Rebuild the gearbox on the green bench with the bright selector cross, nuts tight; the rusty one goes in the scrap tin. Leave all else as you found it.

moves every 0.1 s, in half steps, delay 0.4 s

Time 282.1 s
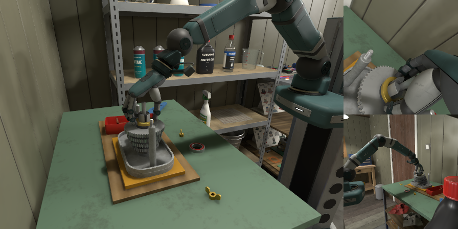C522 R481559386499600499408499462047t515514625i524576626m506576626e582474432

R502422502t500498500m500505500
R510418504
R522424510
R548466524
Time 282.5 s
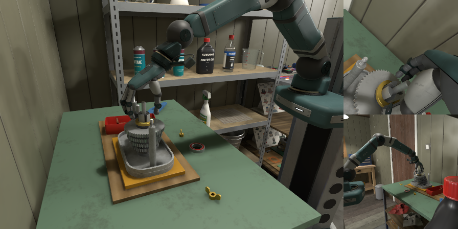C522 R481552385499600499408499462060t515508625i524584626m506583626e583473433

R574514537
R584544539500502498500
R582556539
R578562539
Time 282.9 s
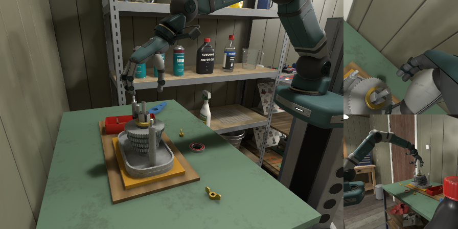C522 R484536387499600499408499462063t515507625i524586626m506586626e589467435

R578564539
R576566537
R570570535502500498500
R560578530
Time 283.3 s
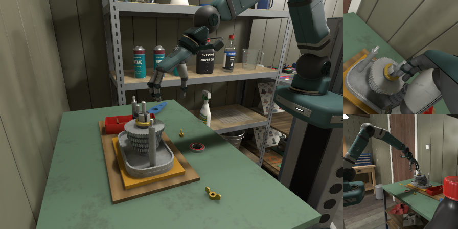C522 R502546396499600499407499463063t515507625i524586626m506586626e601457440

R548586524
R530592514
R514592506
R504576502
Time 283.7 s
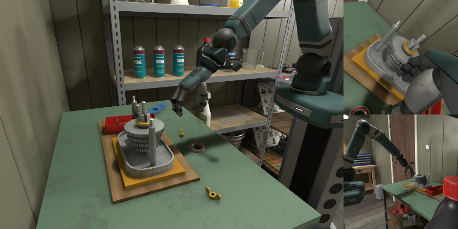C522 R518561404499600500407499463063t515507625i524586626m506586626e607454443

R500554502
R500530502
R500514500
hold
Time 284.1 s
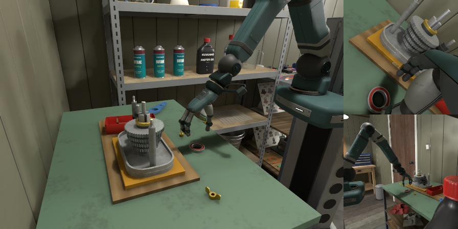C522 R523580406500600500407500463063t515507625i524586626m506586626e601457441

hold
hold
R502516502
R504532502
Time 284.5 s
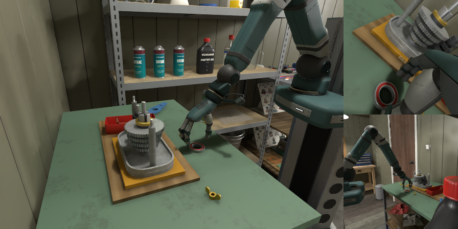C522 R523586407500600500407500463063t515507625i524586626m506586626e595461439

R504534502
R502526500
R502516500
hold
hold
